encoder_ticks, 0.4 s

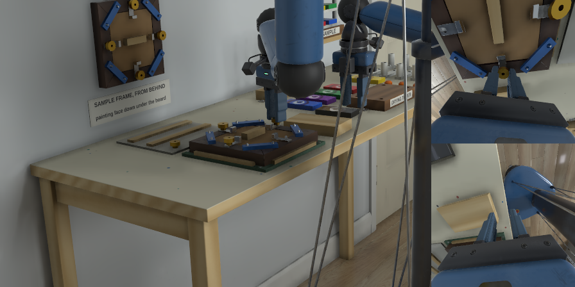R joints -26 -28 135 0 -107 -74, 239 -140 85, 0 0 -100, -99 -17 0, 32. L joints -36 -2 110 0 -108 -63, 351 18 64, 0 0 -100, 99 -15 0, 23. Torso joints 726. Base. Camera -863 1221 500, 74 -61 -28, -65 -76 -6
1757,1728,3581,2047,835,1204,32,1640,2020,3302,2050,823,1336,23,726,0,0,2048

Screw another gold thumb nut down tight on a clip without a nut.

1757,1728,3581,2047,834,1204,32,1639,2019,3299,2050,825,785,0,726,0,0,2048
